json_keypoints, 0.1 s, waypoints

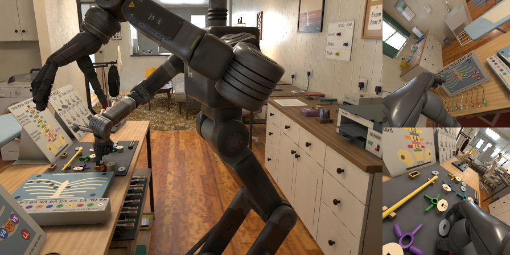R 386 -326 783, 13 -3 -99, -18 -98 0, 35, tips 15 12 124, 15 81 125, 6 43 72, -10 40 64, -21 39 56. L 421 351 1177, -1 3 -100, -100 0 1, 96, tips 15 12 123, 21 -106 124, 4 -106 125, -13 -107 122, -28 -104 102. Base. Camera 379 1037 1297, -28 -92 -27, -95 30 -2
{"right": {"points": [370.1, -323.2, 902.1, 391.1, -299.5, 783.2, 381.3, -353.2, 783.3], "thumb": [14.9, 12.4, 124.5], "index": [14.7, 80.7, 125.3], "middle": [6.4, 43.1, 72.4], "ring": [-10.1, 40.1, 63.6], "little": [-21.5, 39.0, 55.9]}, "left": {"points": [422.4, 347.4, 1296.5, 363.1, 350.4, 1177.2, 479.1, 350.7, 1175.9], "thumb": [15.1, 12.0, 123.1], "index": [21.1, -105.7, 124.2], "middle": [4.0, -106.2, 125.3], "ring": [-12.5, -106.9, 121.6], "little": [-28.1, -104.4, 102.2]}, "base": [0.0, 0.0, 0.000]}

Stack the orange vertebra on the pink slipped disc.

{"right": {"points": [370.1, -323.5, 903.6, 391.2, -299.9, 784.7, 381.3, -353.4, 784.8], "thumb": [15.0, 12.2, 124.5], "index": [14.8, 80.6, 125.2], "middle": [6.4, 43.6, 74.1], "ring": [-10.4, 40.6, 64.6], "little": [-21.4, 38.9, 57.6]}, "left": {"points": [422.0, 348.5, 1296.4, 363.3, 351.2, 1176.7, 479.3, 351.4, 1176.1]}, "base": [0.4, 0.2, 0.000]}
